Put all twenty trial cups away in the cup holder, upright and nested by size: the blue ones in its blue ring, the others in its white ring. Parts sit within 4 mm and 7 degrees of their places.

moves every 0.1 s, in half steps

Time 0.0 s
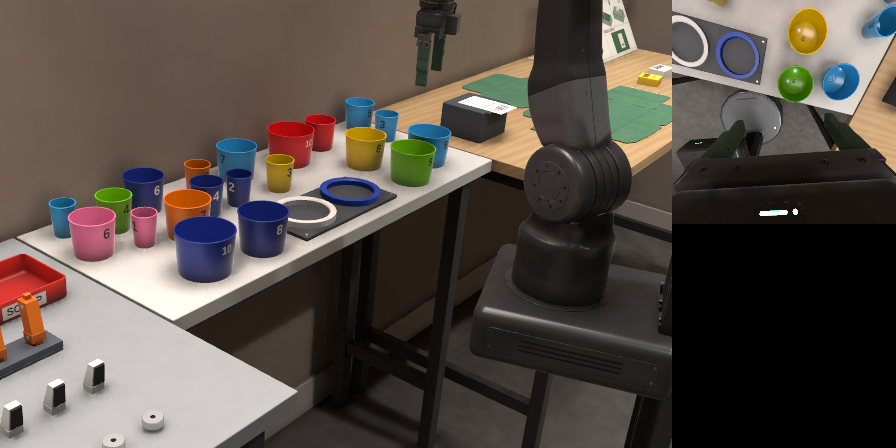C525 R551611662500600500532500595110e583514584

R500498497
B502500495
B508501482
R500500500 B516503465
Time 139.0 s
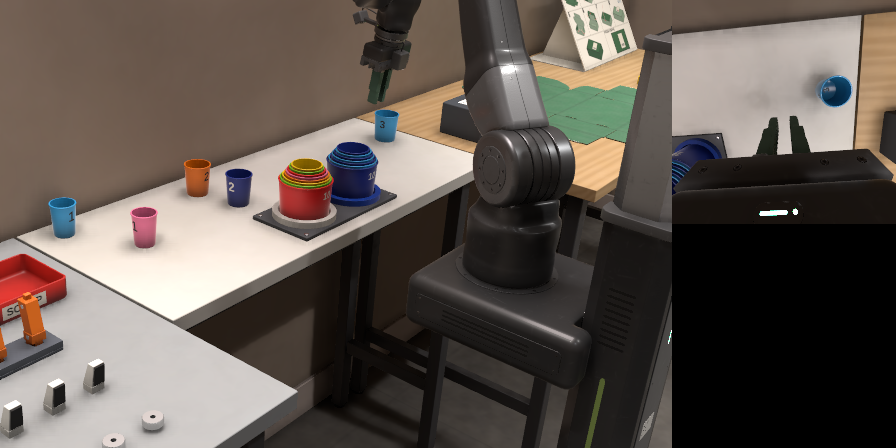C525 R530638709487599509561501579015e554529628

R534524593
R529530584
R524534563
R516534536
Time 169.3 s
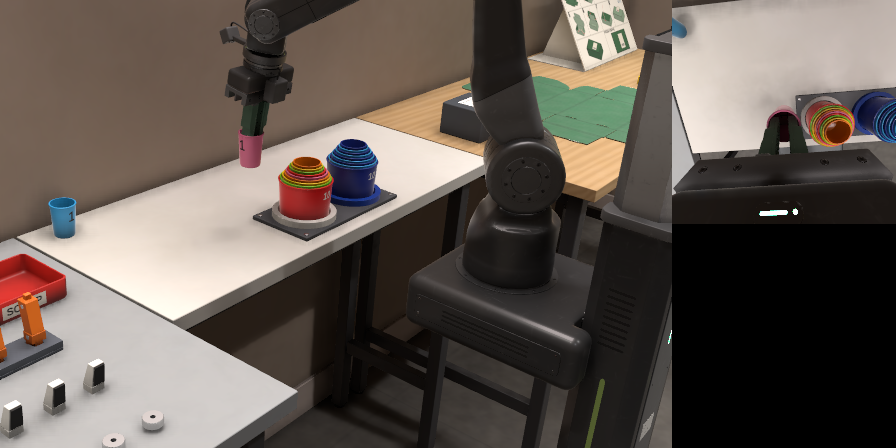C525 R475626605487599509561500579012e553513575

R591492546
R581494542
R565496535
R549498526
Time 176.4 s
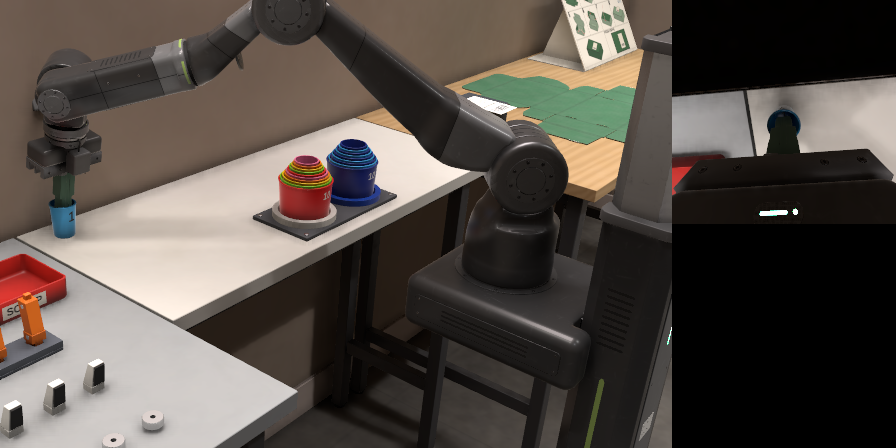C525 R397656587488599510561500579000e488561568

hold
hold
hold
R503498500500500500515
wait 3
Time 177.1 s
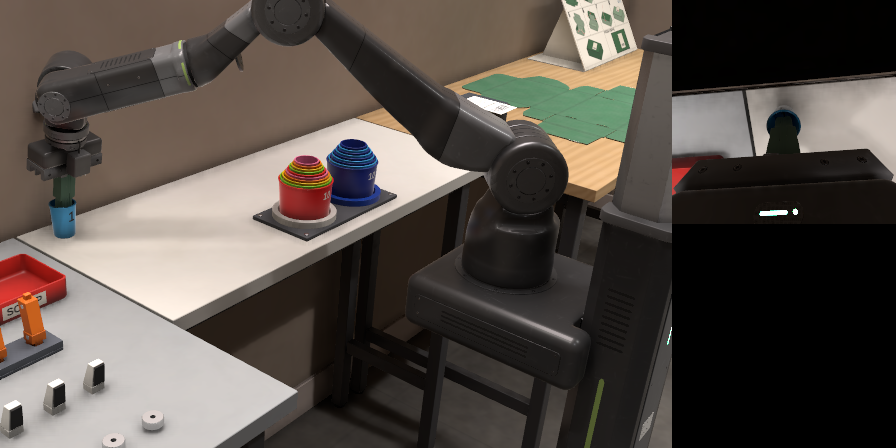C525 R397656587488599510561500579008e488561568

hold
hold
R504486501
R507464504
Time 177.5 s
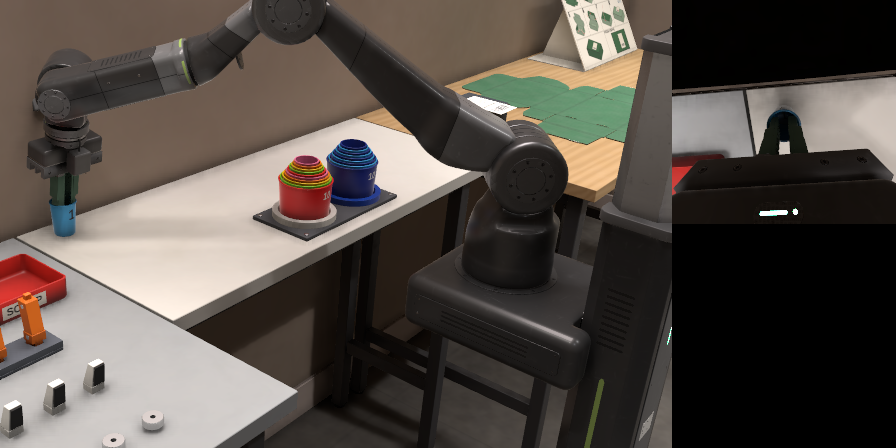C525 R397654587488599510561500579011e489561568

R517442508
R533428514
R552424523
R571430532
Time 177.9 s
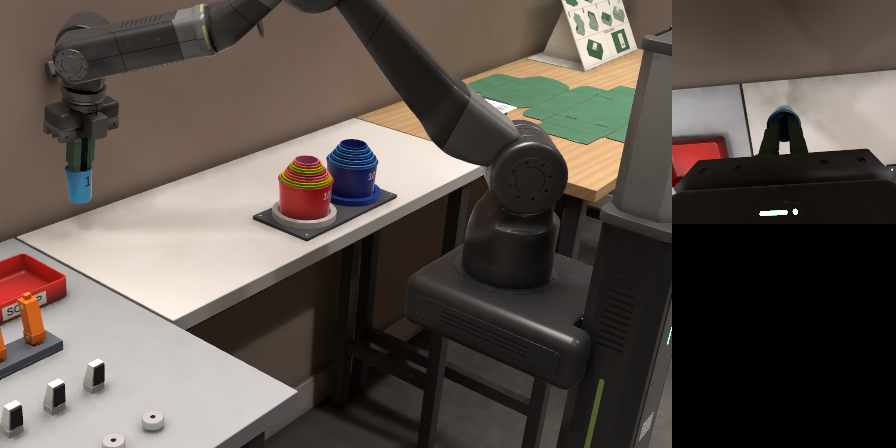C525 R406640591487599510561500579012e496550570

R582442538
R588454540
R591462543
R594470543
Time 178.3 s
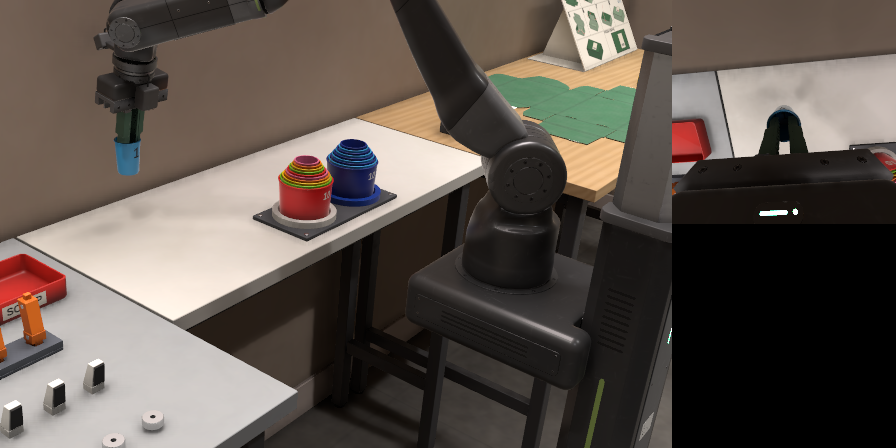C525 R425630600487599510561500579012e512534574

R595476544
R595480544
R597482545
R597486545
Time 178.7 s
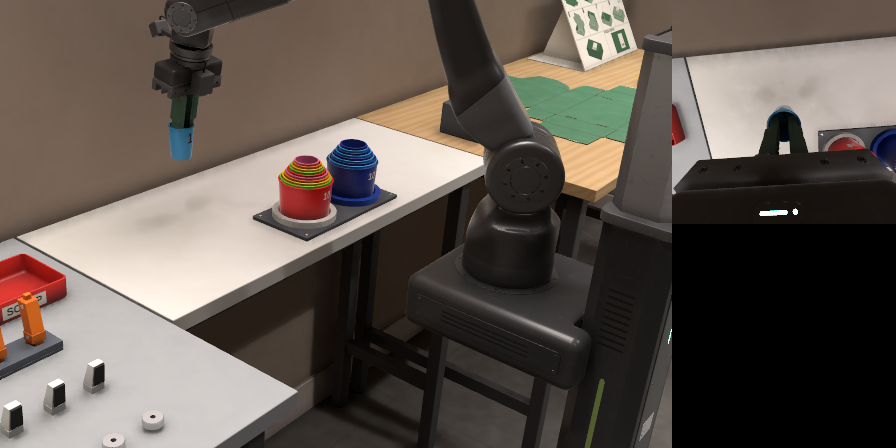C525 R445626609487599510561500579012e527524577

R597490545
R598492544
R600492545
R597494545
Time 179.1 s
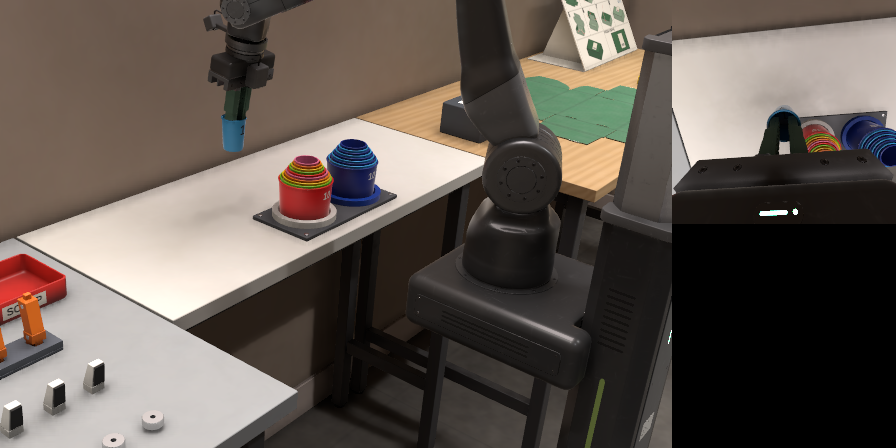C525 R467625619487599510561500579012e542517580

R597496545
R597498545
R598498544
R598500544
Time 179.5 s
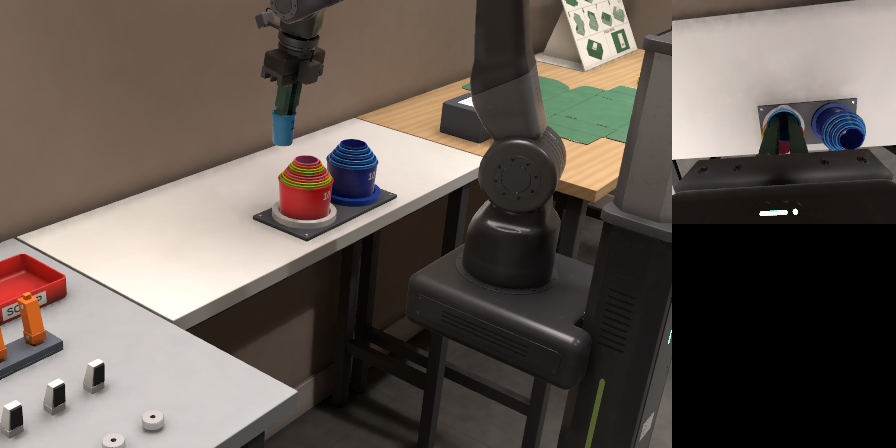C525 R488625629487599510561500579012e555513581

R597500545
R597498545
R591498543
R584500539
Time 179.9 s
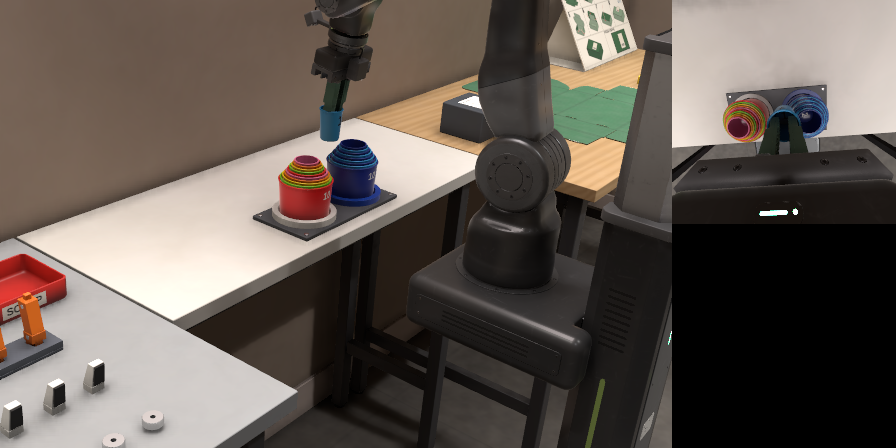C525 R508625638487599509561501579012e566511580

R568500532
R551500525
R530498514
hold
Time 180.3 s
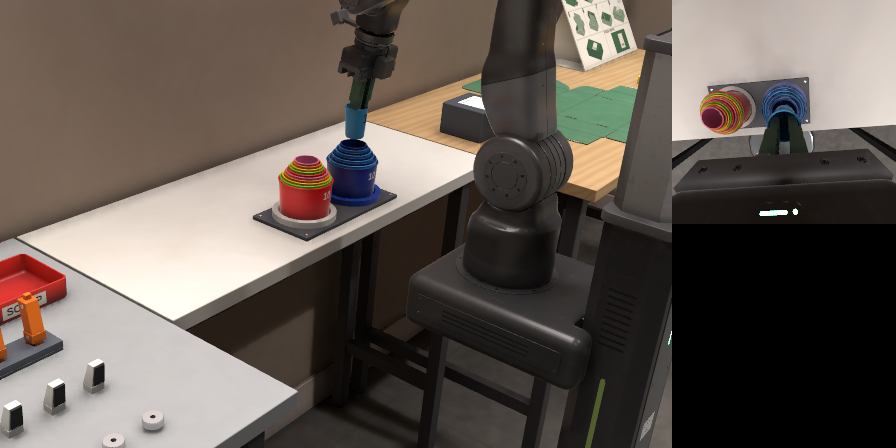C525 R518625643487599510561500579012e570511579

R503500500
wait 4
R499500499
hold
R499500499
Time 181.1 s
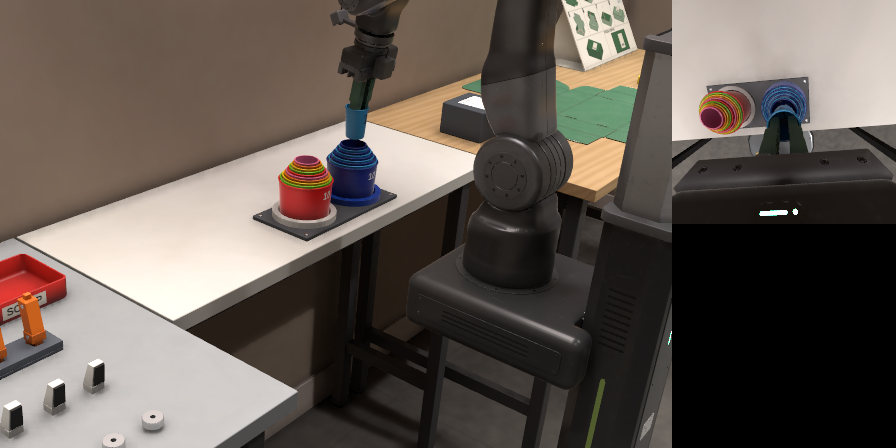C525 R517625643488599510561500579012e570511579

hold
hold
R500514500
R500528500
R500536500
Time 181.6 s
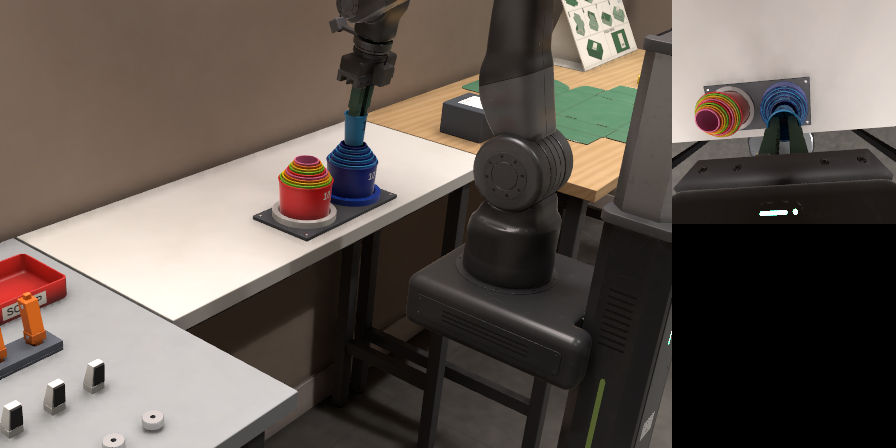C525 R517629643488599510561500579012e568511581

R500540500
R501546499
R501546499
R501540499
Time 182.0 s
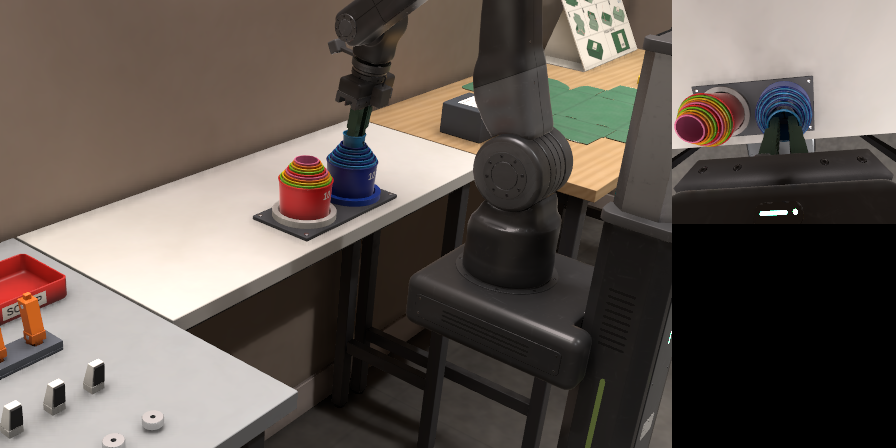C525 R517639643488599510561500579012e562512586

R500530500
R500514500
R501504499
hold
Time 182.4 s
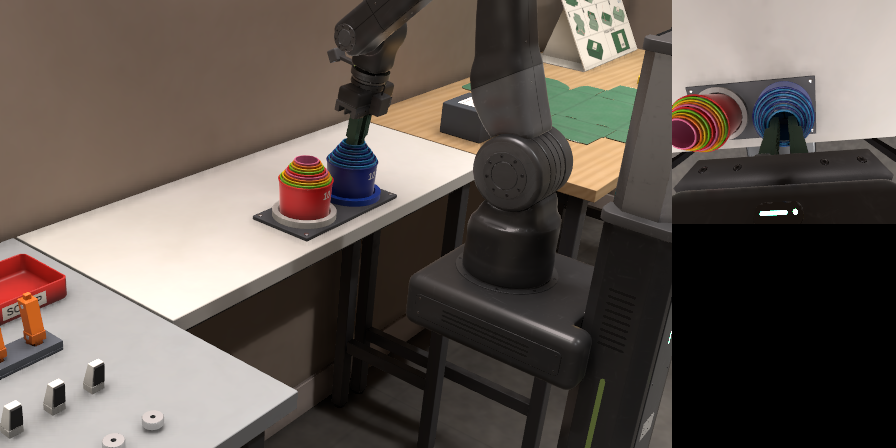C525 R517642643488599510561500579012e559513588

hold
R501500499500500500497
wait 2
R500500500500500500507
R500500500500500500497
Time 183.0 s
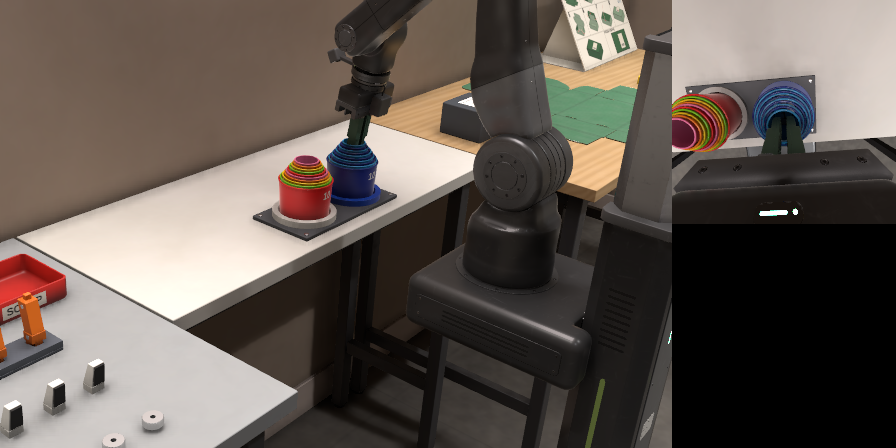C525 R517642643488599510561500579007e559513588

hold
R501498499500500500497
hold
hold
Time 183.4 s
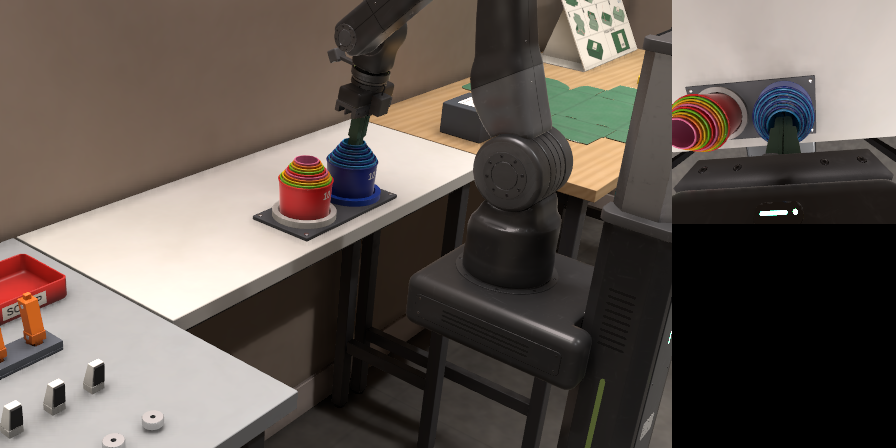C525 R517642643488599510561500579000e559513588

hold
R500496500
R500478500
R500460500500500500497
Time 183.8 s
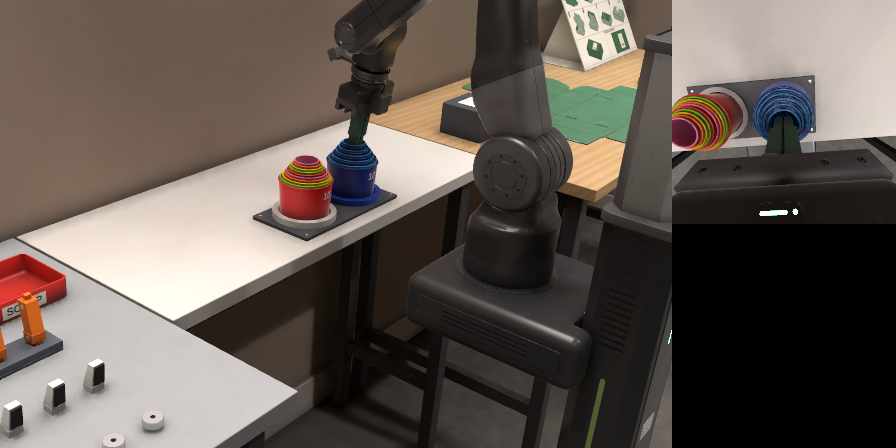C525 R517640643488599510561500579001e561513587

R501456499
R501462499
R500478500
R499492499
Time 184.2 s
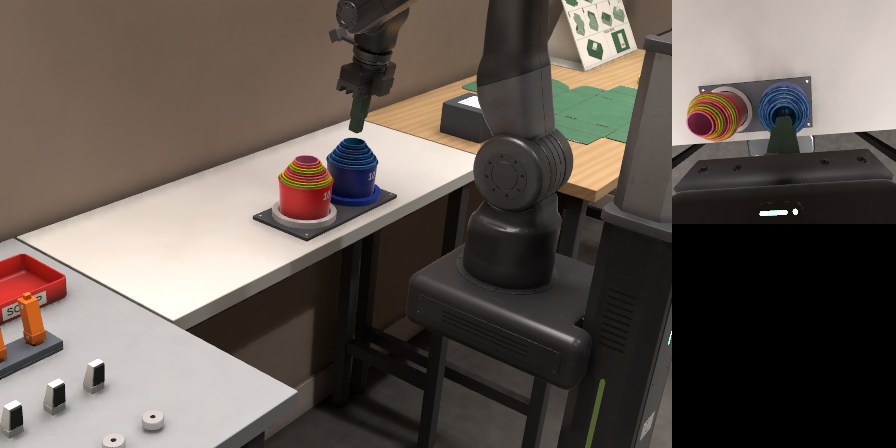C525 R517632643488599510561500579000e566511583

hold
hold
hold
hold
R498476496500500500540
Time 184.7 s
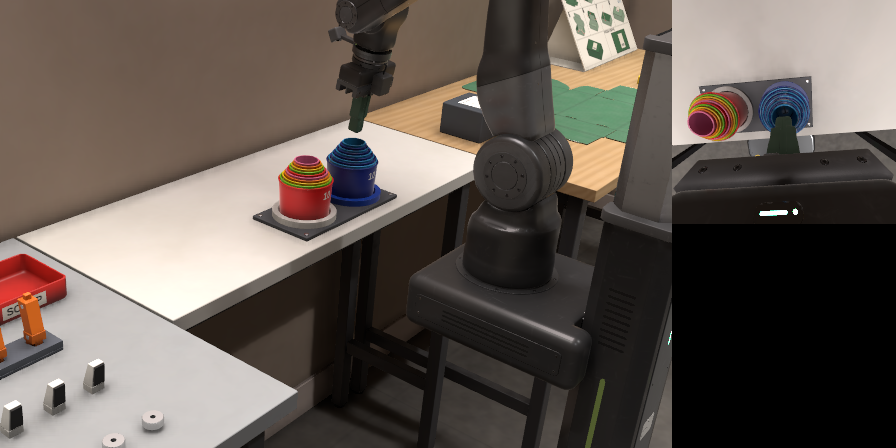C525 R517632642488599510561500579000e566511583

R494450492500500500540
R486432479500500500540
R476426467500500500540
R468430457500500500540
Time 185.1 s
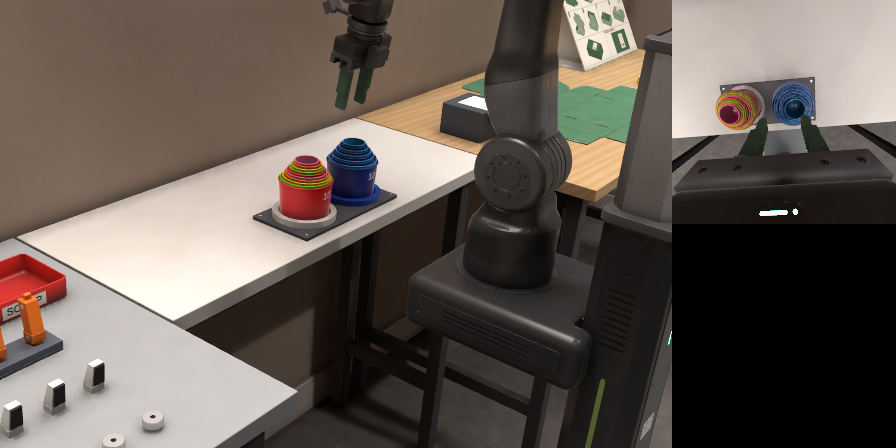C525 R513617637488599510562500579055e574510576

R467438453500500500540
R470454459499500501540
R477468468499500501524
R488484484
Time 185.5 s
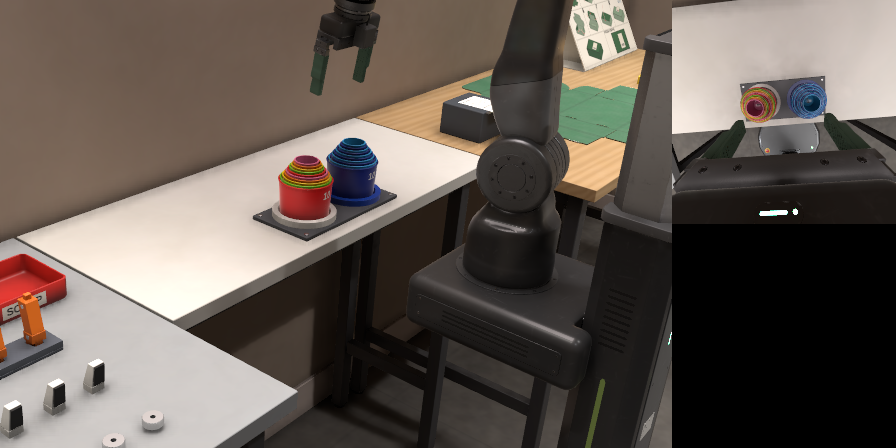C525 R507608629487599510562500579110e579510572

hold
hold
hold
hold
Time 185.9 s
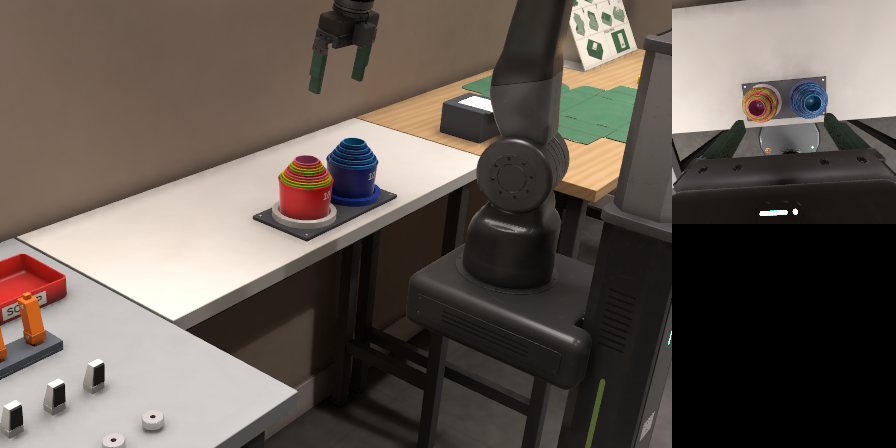C525 R507608629487599510562500579110e580510572

hold
hold
hold
hold
